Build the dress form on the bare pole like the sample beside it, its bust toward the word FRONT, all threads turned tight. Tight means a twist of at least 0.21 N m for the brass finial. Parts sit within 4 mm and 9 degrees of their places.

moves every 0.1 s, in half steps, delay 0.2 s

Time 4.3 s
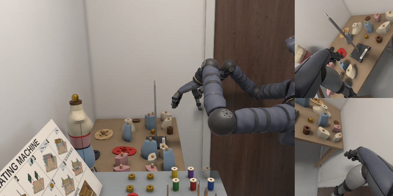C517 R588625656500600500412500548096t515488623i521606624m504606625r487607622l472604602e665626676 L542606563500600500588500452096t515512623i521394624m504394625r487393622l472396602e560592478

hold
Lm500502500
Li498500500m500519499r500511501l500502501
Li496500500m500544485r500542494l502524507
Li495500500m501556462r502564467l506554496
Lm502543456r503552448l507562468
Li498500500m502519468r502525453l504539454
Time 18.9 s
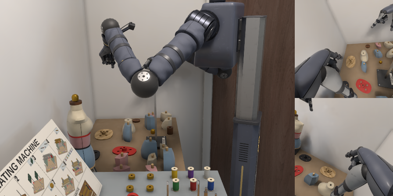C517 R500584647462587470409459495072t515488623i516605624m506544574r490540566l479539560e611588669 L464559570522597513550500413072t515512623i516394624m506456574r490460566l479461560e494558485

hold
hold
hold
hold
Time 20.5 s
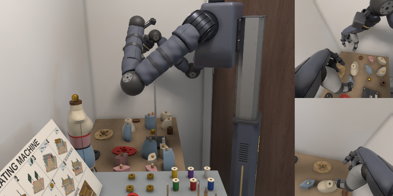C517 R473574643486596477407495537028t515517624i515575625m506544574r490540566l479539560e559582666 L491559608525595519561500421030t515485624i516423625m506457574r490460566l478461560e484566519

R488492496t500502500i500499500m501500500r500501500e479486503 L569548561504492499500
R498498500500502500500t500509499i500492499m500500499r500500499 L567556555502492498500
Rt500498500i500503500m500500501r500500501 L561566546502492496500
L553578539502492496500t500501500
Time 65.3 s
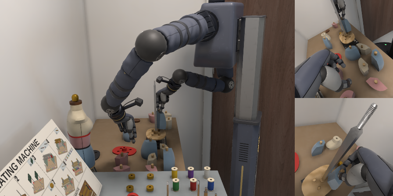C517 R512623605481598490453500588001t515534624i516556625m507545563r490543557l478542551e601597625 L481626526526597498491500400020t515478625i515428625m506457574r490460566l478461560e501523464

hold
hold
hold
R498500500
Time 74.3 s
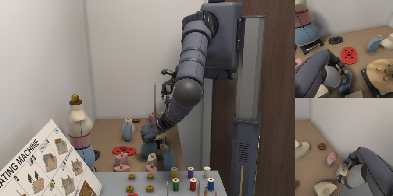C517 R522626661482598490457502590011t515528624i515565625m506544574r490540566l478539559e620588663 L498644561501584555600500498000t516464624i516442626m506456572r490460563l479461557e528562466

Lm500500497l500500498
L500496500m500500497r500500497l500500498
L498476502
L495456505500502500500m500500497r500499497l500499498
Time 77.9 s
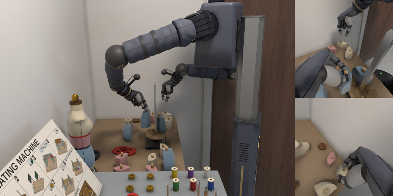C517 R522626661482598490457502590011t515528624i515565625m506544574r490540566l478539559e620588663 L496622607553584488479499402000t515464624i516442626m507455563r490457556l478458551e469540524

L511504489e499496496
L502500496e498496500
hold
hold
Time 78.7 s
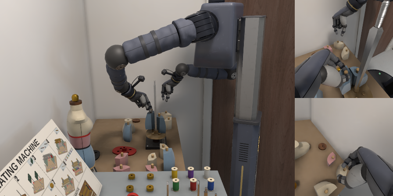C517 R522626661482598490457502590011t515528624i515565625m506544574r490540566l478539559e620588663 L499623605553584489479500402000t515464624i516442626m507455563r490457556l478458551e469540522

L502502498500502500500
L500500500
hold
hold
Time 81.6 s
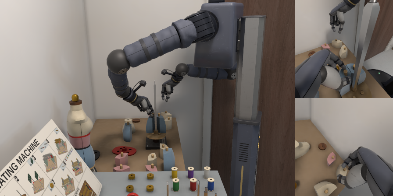C517 R522626661482598490457502590011t515528624i515565625m506544574r490540566l478539559e620588663 L501628604554584489478501402010t515471624i515434626m507456570r490459563l478461557e470544522

L500482500r500500502
L500480500m500500502
L500486500m500500502r500501501
Lm500500502
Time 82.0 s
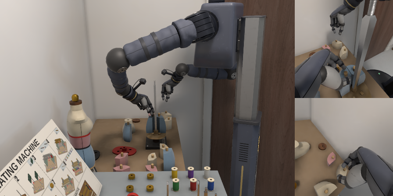C517 R522626661482598490457502590011t515528624i515565625m506544574r490540566l478539559e620588663 L501624604553584489478501402010t515471624i515434626m506457572r490459565l478461559e470542521

hold
hold
L486484502500498500500
L469470504500496500500t500503500i500498500e492474499
L453470506500486500500e496476487
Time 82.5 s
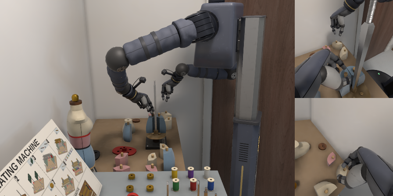C517 R522626661482598490457502590011t515528624i515565625m506544574r490540566l478539559e620588663 L501624604554584489478501402010t515471624i515434626m506457574r490460566l478461559e470541520

L446482499500476500500t500502500e501488474
L460494469500468500500e507486444
L478504439500464500500
L500508419500464500500
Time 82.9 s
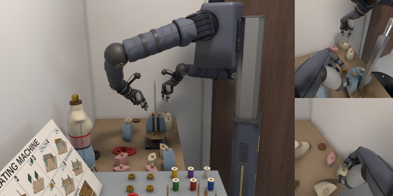C517 R522626661482598490457502590011t515528624i515565625m506544574r490540566l478539559e620588663 L491618605554584497491501400014t515474624i515433626m506456574r490460566l478461559e469536514

L517508415500464500500
L527508419498464500500
L528508421498464500500
L528506423500464500500
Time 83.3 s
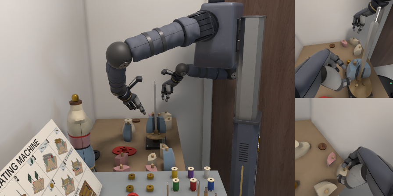C517 R522626661482598490457502590011t515528624i515565625m506544574r490540566l478539559e620588663 L491620588553584511519501402014t515474624i515433626m506456574r490460566l478461559e477533493

L528508421500464500500
L529508419500466500500
L528508425500468498500
L521506448500476498500
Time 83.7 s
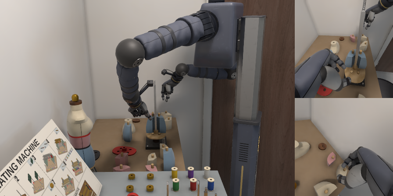C517 R522626661482598490457502590011t515528624i515565625m506544574r490540566l478539559e620588663 L497621571548584525546501411014t515474624i515433626m506456574r490460566l478461559e490530475

L512504469500486500500
L509502481500490500500
L506502483500490500500
L507502481500492500500
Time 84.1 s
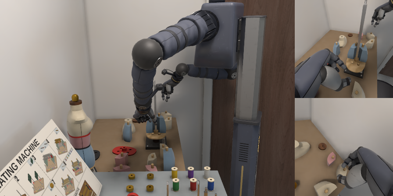C517 R522626661482598490457502590011t515528624i515565625m506544574r490540566l478539559e620588663 L501622561544584533559501420014t515474624i515433626m506456574r490460566l478461559e500530466

L509502481500492500500
L509502481500492500500
L507502481500492500500
L506502485500492500500e530506484
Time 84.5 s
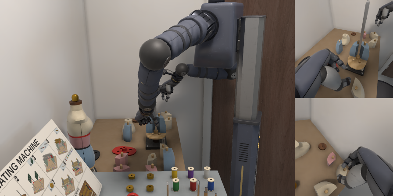C517 R522626661482598490457502590011t515528624i515565625m506544574r490540566l478539559e620588663 L503623557541584536565501424014t515474624i515433626m506456574r490460566l478461559e506530462

L508502487502492500500e532506486
L508502483500492500500e530504486
L506502483500492500500e528500487
L506502487500494500500
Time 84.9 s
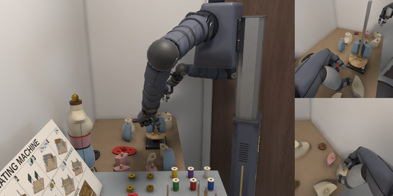C517 R522626661482598490457502590011t515528624i515565625m506544574r490540566l478539559e620588663 L504623553539584538569501428014t515474624i515433626m506456574r490460566l478461559e512530459

L508502487500494498500
L506502485500492500500
L506502485500492500500
L506500485500494500500
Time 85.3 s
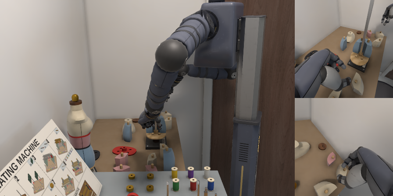C517 R522626661482598490457502590011t515528624i515565625m506544574r490540566l478539559e620588663 L505624550538584540573500431014t515474624i515433626m506456574r490460566l478461559e518530456

L506500483500494500500
L507504481500492500500
L507504477500488500500
L509504475500488500500
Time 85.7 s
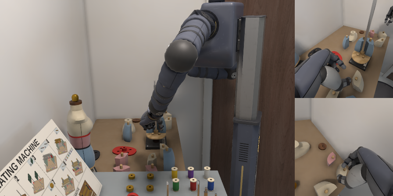C517 R522626661482598490457502590011t515528624i515565625m506544574r490540566l478539559e620588663 L506624546535584542576500435014t515474624i515433626m506456574r490460566l478461559e525531454

L511504475500488500500
L510500483504490501500e584520493
L510498483504490501500e637546504
L513510465498486500500e676562525
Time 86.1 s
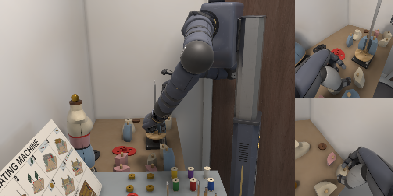C517 R522626661482598490457502590011t515528624i515565625m506544574r490540566l478539559e620588663 L508625541531583545582501442014t515474624i515433626m506456574r490460566l478461559e540533452

L521522448494478499500e687562552
L522524452496476499500e657550565
L517524474498480500500e596534553
L509522491500488500500e546522532
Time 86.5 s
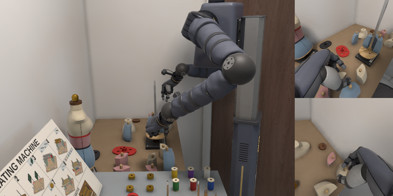C517 R522626661482598490457502590011t515528624i515565625m506544574r490540566l478539559e620588663 L511627533525584548589500454014t515474624i515433626m506456574r490460566l478461559e577545461

hold
L498504500500498500500
hold
hold
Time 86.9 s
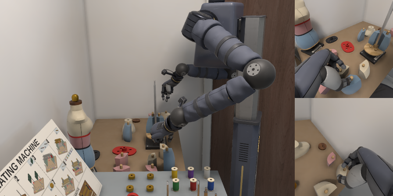C517 R522626661482598490457502590011t515528624i515565625m506544574r490540566l478539559e620588663 L513631531521584550592500461014t515474624i515433626m506456574r490460566l478461559e583548465

L505518509
L508540515t500499500i500503499
L508548517t500498500i500502500
L506546515
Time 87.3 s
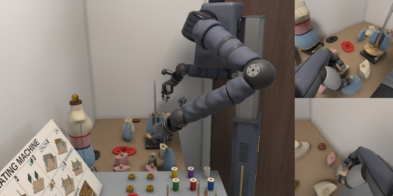C517 R522626661482598490457502590011t515528624i515565625m506544574r490540566l478539559e620588663 L514634532521584550592500461014t515474624i515433626m506456574r490460566l478461559e583551467

L506536513
L505524509
hold
L500502500
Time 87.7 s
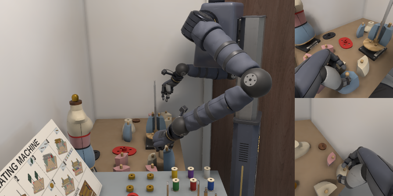C517 R522626661482598490457502590011t515528624i515565625m506544574r490540566l478539559e620588663 L515643535521584550592500461011t515472624i515434626m506457574r490460566l478461559e583557471

Lt500496500i501506500
L500500500t500495500i501507500
Li501507500
Lt500496500i501507500
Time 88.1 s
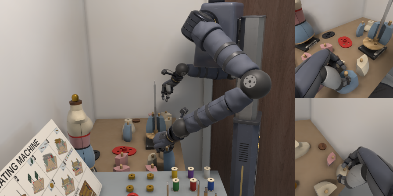C517 R522626661482598490457502590011t515528624i515565625m506544574r490540566l478539559e620588663 L515644535521584550592500461008t515470624i516437626m506457574r490460566l478461559e583557471

Lt500496500i501507500
Lt499500500i501507499
Lt500496499i500506498
Lt501491497i501509496m500500497r500500497l501500498
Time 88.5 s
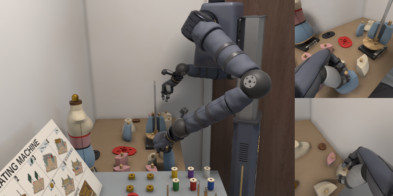C517 R522626661482598490457502590011t515528624i515565625m506544574r490540566l478539559e620588663 L515643536521584550592500461002t515467625i517443627m506457574r490460566l478461559e583557471

Lt501488496
Lt501488497i501510497m500500497r500500497l501499497
Lm500500497r500500497
Lt501490498m500500497r500500497l500500498
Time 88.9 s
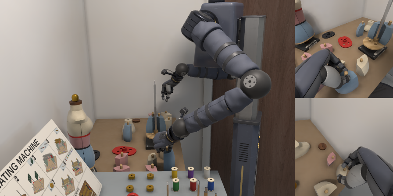C517 R522626661482598490457502590011t515528624i515565625m506544574r490540566l478539559e620588663 L515644535521584550592500461001t515466624i516444626m506456572r490460563l479460557e583557471

Li502511496m500500497r500500497l500500498
L500496500m500500497r500500497l500500498
L498478502
L495458507i502510497m500500497r500499497l500499498
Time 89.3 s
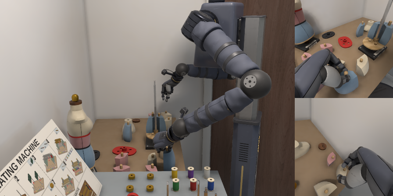C517 R522626661482598490457502590011t515528624i515565625m506544574r490540566l478539559e620588663 L515643536521584550592500461001t515467625i516445626m506456568r490460560l479460555e583557471

L489440525
L478430546m500500497l500499498e498498498
L472436563e509532525
L466448574t502490497i501510496m500499498r499499499e512560550
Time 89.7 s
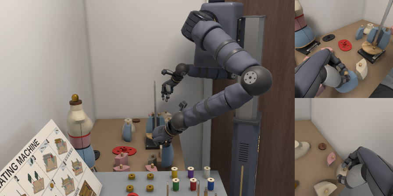C517 R522626661482598490457502590011t515528624i515565625m506544574r490540566l478539559e620588663 L513633539521584550592500461001t514466625i517445626m506456565r490459557l478459552e582554468

L473456585500498500500e510572564
L488462589e511570572
L509474590r500498499e522560578
L526484592e528544580
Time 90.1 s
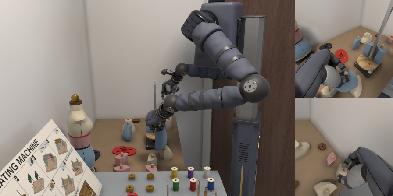C517 R522626661482598490457502590011t515528624i515565625m506544574r490540566l478539559e620588663 L507622556521584550592500462001t514466625i516445626m506455563r490458556l478458551e585568481

L533496591e517532559
L527504584502498500500e496526534
L507510569e473530519
L491512555500500500500e458534515
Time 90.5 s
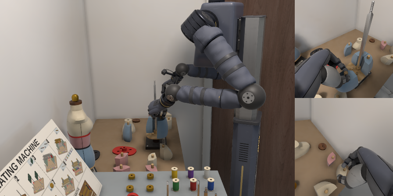C517 R522626661482598490457502590011t515528624i515565625m506544574r490540566l478539559e620588663 L513620576521584550593500462001t514466625i516445626m506455563r490457556l478458551e588576494

L483512538e459528509
L485510524e469518506
L493506511e484510502
hold
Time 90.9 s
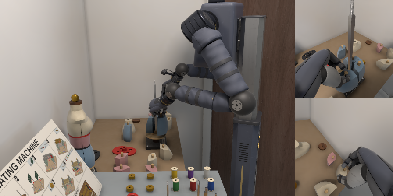C517 R522626661482598490457502590011t515528624i515565625m506544574r490540566l478539559e620588663 L511622587520584550593500463001t515467625i516445626m506455563r490457556l478458551e580582497

hold
Lt503489497
hold
hold
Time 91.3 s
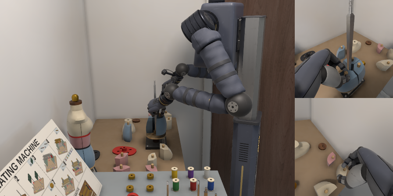C517 R522626661482598490457502590011t515528624i515565625m506544574r490540566l478539559e620588663 L510623588520584551593500463001t515466625i516445626m506455563r490457556l478458551e579583497

L496502503498498498500
L493504507499496496500e491508511
L493502507499496496500e489506505
hold
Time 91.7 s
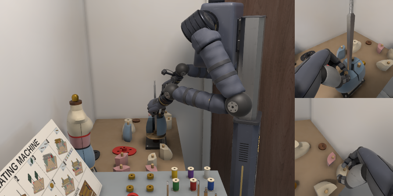C517 R522626661482598490457502590011t515528624i515565625m506544574r490540566l478539559e620588663 L510623589521584550593499464001t516467625i516445626m506455563r490457556l478458551e579584498

hold
hold
L500500500500508500500
L500504502500514498500
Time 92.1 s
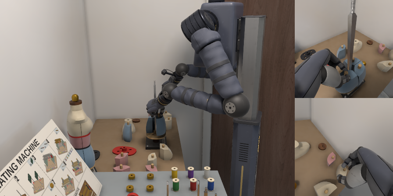C517 R522626661482598490457502590011t515528624i515565625m506544574r490540566l478539559e620588663 L509623589521584550594497465001t516467625i516445626m506455563r490457556l478458551e578584499

L498508500
L498510500
L500510500
L502510500
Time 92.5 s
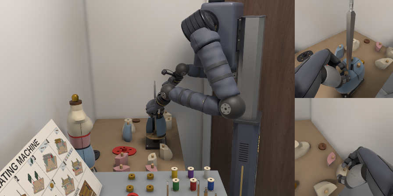C517 R522626661482598490457502590011t515528624i515565625m506544574r490540566l478539559e620588663 L509625589525584549591496459001t516467625i516445626m506455563r490457556l478458551e573585496

L502512502
L499512506
hold
hold
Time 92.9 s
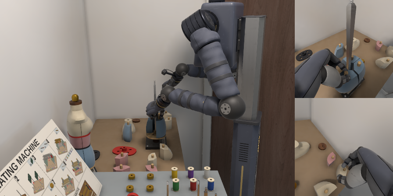C517 R522626661482598490457502590011t515528624i515565625m506544574r490540566l478539559e620588663 L509627590525584549591497459001t516467625i516445626m506455563r490457556l478458551e573585497

L502500500
hold
hold
Lt501489496i501509497
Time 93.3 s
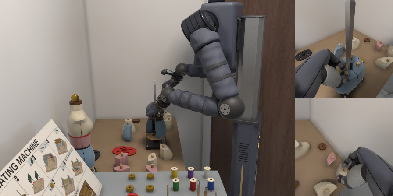C517 R522626661482598490457502590011t515528624i515565625m506544574r490540566l478539559e620588663 L509628590525584549591497459001t516467625i516445626m506455563r490457556l478458551e573585497

Lt501494499i501504499
Lt500501500i501500500
L500498500t500502500i500499500
Lt500503500i499498500
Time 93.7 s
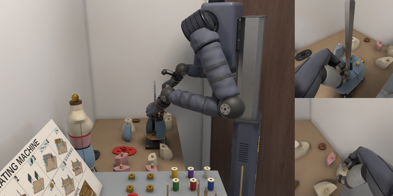C517 R522626661482598490457502590011t515528624i515565625m506544574r490540566l478539559e620588663 L509628590525584549591497459002t515467625i517444626m506455563r490457556l478458551e573585497

Lt500503500i499496500
Lt500506500i499491500m500500502r500501502l500501502
Lt500503499i499492499m500503504r500504503l500501504
Lt500501499i499495499m500501507r500501505l500501503
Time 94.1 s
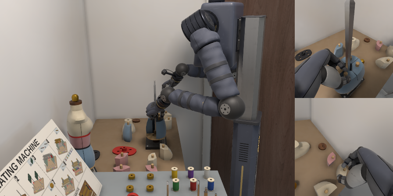C517 R522626661482598490457502590011t515528624i515565625m506544574r490540566l478539559e620588663 L509628590525584549591497459008t515471625i516440626m506455563r490457556l478459551e573585497

Lt500499500m500500504r500501503l501501505
Lt500499500m500500503r500499505
L500498500t500499500m500500502r500501505l501501504
L500492500r500501505
